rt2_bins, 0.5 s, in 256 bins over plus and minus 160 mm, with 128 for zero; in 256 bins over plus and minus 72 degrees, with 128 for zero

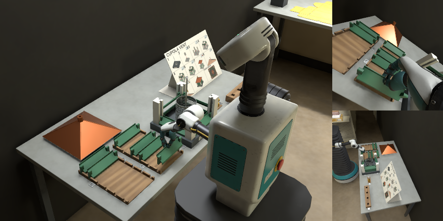R 474 -281 94, 0 13 -99, 100 6 0, 0, tips 15 39 124, 24 52 125, 6 52 125, -9 41 57, -21 41 53. Base. Camera -323 750 1222, 50 -64 -58, -79 -62 1

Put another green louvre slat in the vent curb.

0 113 111 142 127 133 126 255 128 128 128 128 128 128 128 128 128 127 129 127 128 129 127 128 128 128
